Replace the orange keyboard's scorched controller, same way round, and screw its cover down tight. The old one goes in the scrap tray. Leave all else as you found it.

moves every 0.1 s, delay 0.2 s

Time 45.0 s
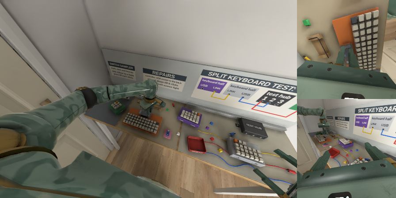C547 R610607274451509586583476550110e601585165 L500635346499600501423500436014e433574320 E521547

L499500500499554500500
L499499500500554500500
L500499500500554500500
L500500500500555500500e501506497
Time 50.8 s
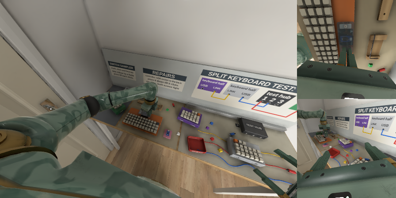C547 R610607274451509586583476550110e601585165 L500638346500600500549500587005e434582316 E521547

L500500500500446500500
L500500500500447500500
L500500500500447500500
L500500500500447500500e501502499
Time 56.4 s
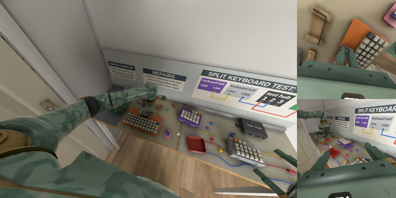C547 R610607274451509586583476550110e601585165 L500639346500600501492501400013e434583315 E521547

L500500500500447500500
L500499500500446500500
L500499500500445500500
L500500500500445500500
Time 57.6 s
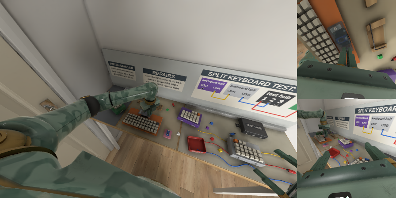C547 R610607274451509586583476550110e601585165 L500639346500600500578500563006e435582316 E521547

L500500500501446500500
L500500500500446500500
L500500500500446499500e500502499
L500500500500445499500
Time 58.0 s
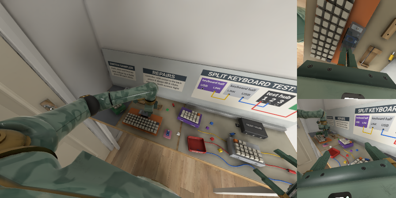C547 R610607274451509586583476550110e601585165 L500639346499600501496499600006e435581316 E521547

L500500500500445500500
L500500500500446500500
L500500500500446500500
L500500500500446500500
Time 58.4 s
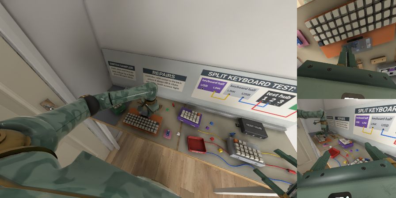C547 R610607274451509586583476550110e601585165 L500639346500600500423499564006e434581316 E521547

L500500500500446500500
L500500500501446500500e500502499
L500500500501445500500
L500500500500445500500
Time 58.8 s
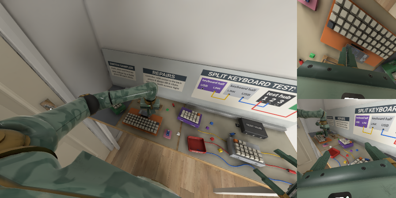C547 R610607274451509586583476550110e601585165 L500638346500600500400500496006e434581317 E521547

L500500500500446500500
L500500500500450500500
L500500500500469500500
L500500500501489500500
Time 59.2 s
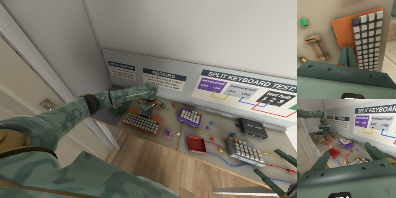C547 R610607274451509586583476550110e601585165 L500638346500600500435500424006e434581317 E521547

hold
hold
L500500500500524500510
L500500500500547500508
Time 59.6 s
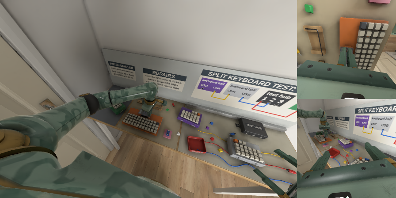C547 R610607274451509586583476550110e601585165 L500638346500600501451500413006e434580317 E521547

L500500500500554500500
L500500500499554500500
L499500500499554500500e501503497
L500499500500554500500
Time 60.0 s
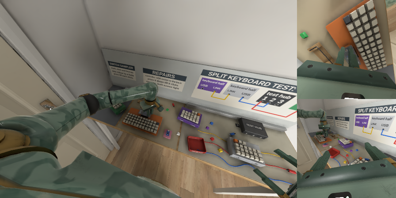C547 R610607274451509586583476550110e601585165 L500639346500600500404500472014e434581317 E521547

L500499499500554500500
L500500499500555500500
L500500500500555500500
L500500500500554500500
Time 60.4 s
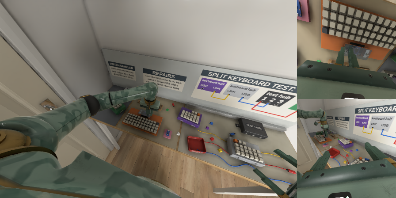C547 R610607274451509586583476550110e601585165 L500639346500600501415499552014e434582316 E521547

L500499500500554500500
L499500500500554500500
L499500500500554500500
L500500499500555500500e501504498
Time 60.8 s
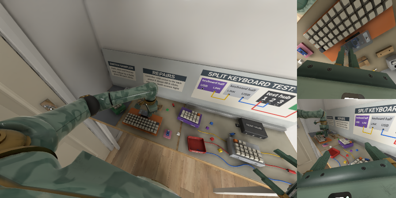C547 R610607274451509586583476550110e601585165 L500639346500600501471499596014e434582316 E521547

L500499500500555500500
L500499500500554500500
L500499500500554500500
L500500500500554500500
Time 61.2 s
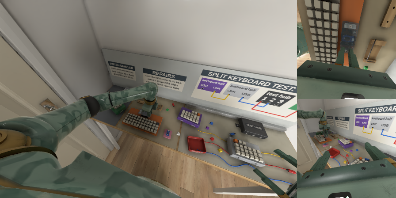C547 R610607274451509586583476550110e601585165 L500639346500600500560500580014e434583316 E521547

L500500500500554500500
L500500500500555500500
L500499500500555500500
L500499500500554500500
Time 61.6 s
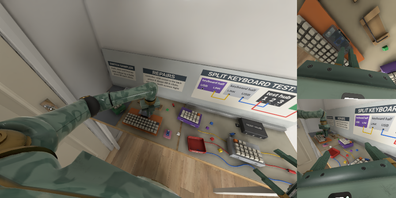C547 R610607274451509586583476550110e601585165 L500639346500600500598500519014e435583316 E521547

L500500499500554500500
L500500499500554500500
L499500500500554499500
L499499500500554499500e500504497
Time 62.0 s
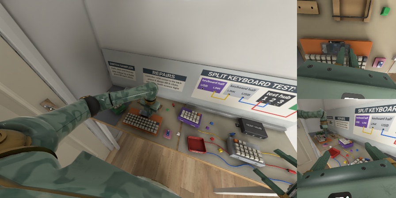C547 R610607274451509586583476550110e601585165 L500639346500600501573501432014e435583316 E521547

L500499500500554500500
L500500500500551500500
L500500500500531500500
L500500499500505500487
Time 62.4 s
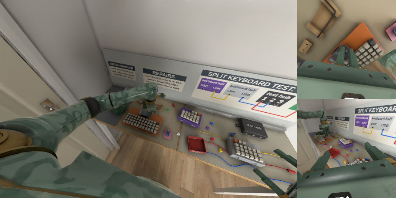C547 R610607274451509586583476550110e601585165 L500639346500600500501500400014e435584315 E521547

L500500499500477500500
L500500500500456500500
L500500500500447500500
L500500500500446500500
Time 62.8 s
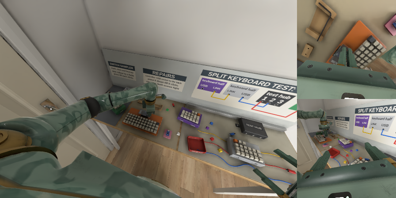C547 R610607274451509586583476550110e601585165 L500639346500600500517500402006e435583315 E521547

L500500500500446500500
L500500500500446500500
L500500500501446500500
L500500500501446500500e500502499
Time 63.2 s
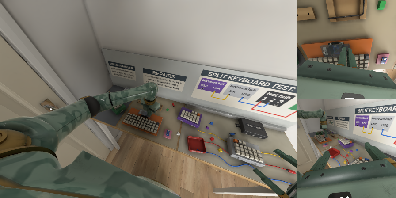C547 R610607274451509586583476550110e601585165 L500639346500600500584500446005e435583316 E521547

L500500500500446500500
L500500500500445500500
L500500500500445500500
L500500500500446500500
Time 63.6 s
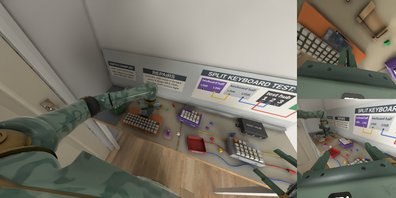C547 R610607274451509586583476550110e601585165 L500639346500600501593500536005e435583316 E521547

L500500500500446500500
L500500500500446500500
L500500500500446500500
L500500500500446500500e500502499
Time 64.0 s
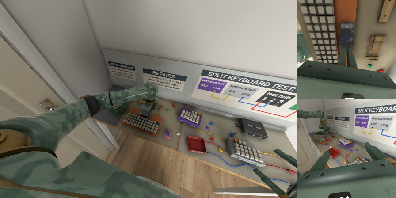C547 R610607274451509586583476550110e601585165 L500639346499600501536500593005e435582316 E521547

L500500500501446500500
L500500500501446500500
L500500500500445499500
L500500500500445499500
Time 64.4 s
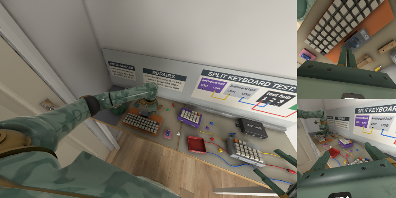C547 R610607274451509586583476550110e601585165 L500638346499600501465499594005e435582316 E521547

L500500500500446500500
L500500500500446500500
L500500500500446500500
L500500500500446500500e500502498
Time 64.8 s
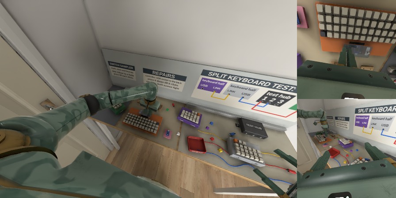C547 R610607274451509586583476550110e601585165 L500638346500600500407500537005e434581317 E521547

L500500500501446500500
L500500500501446500500
L500500500500446500500
L500500500500449500500
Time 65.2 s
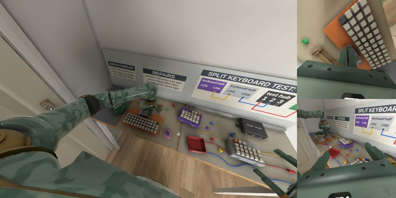C547 R610607274451509586583476550110e601585165 L500639346500600501410500456005e434581316 E521547

L500500500500469500500
L500500500500490500500
hold
hold
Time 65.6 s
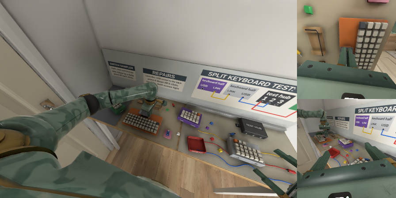C547 R610607274451509586583476550110e601585165 L500639346500600500450500413005e434581317 E521547

L500500500500523499510
L500500500500546499508
L500500500500554500500
L500500500500554500500
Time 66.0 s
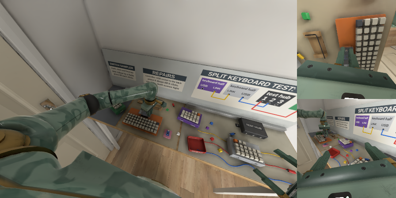C547 R610607274451509586583476550110e601585165 L500639346500600500424500435014e434581317 E521547

L500500500500554500500
L499500500500554500500
L499499499500555500500e500504498
L500499500500555500500
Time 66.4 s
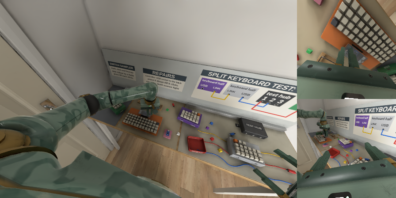C547 R610607274451509586583476550110e601585165 L500639346500600500400500503013e434581317 E521547

L500500500500554500500
L500500500500554500500
L500500499500554500500
L500500499500554500500
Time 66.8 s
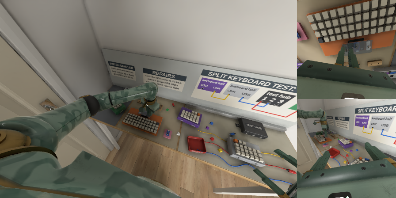C547 R610607274451509586583476550110e601585165 L500639346500600501435499576013e434582316 E521547

L499500500500554500500
L499500500500555500500
L500500500500554500500
L500499500500554500500
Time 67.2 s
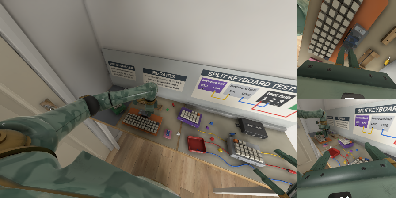C547 R610607274451509586583476550110e601585165 L500639346500600501513499599013e434582316 E521547

L500499500500554500500
L500500500500554500500e501503497
L500500499500554500500
L500499499500555500500
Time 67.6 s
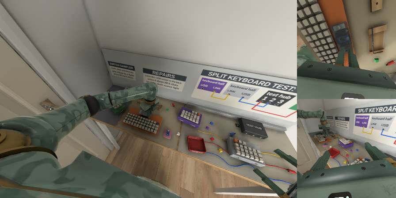C547 R610607274451509586583476550110e601585165 L500639346500600500582500558013e434582316 E521547

L500500500501555500500
L500500500500554500500
L500500500500554500500
L500499500500554500500
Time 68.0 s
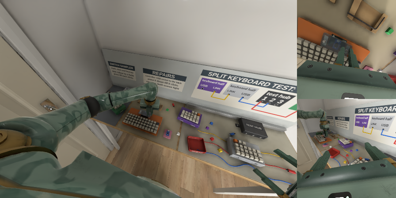C547 R610607274451509586583476550110e601585165 L500639346500600501597500478013e435583315 E521547

L500499500500554500500
L500499500500555500500
L500500500500554500500
L499500500500550500500e500504498
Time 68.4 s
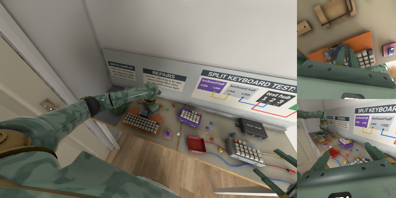C547 R610607274451509586583476550110e601585165 L500639346500600501540501408013e435583316 E521547

L499500500500531500500
L500500499500506500487
L500499500500477500500
L500499500500456499500
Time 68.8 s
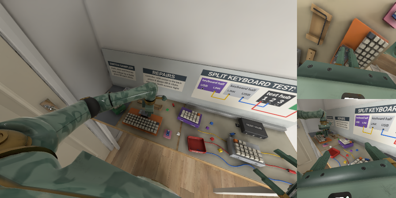C547 R610607274451509586583476550110e601585165 L500639346500600501495501400008e435584315 E521547

L500499500500447499500
L500499500500446500500
L500499500500446500500
L500499500500446500500
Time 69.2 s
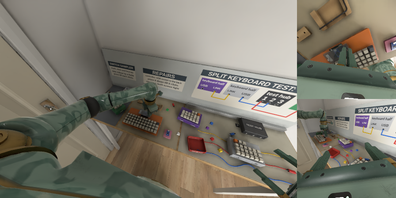C547 R610607274451509586583476550110e601585165 L500639346500600501556500417006e434583315 E521547

L500499500500446500500
L500500500500445500500
L500500500500445500500e501502499
L500500500500446500500
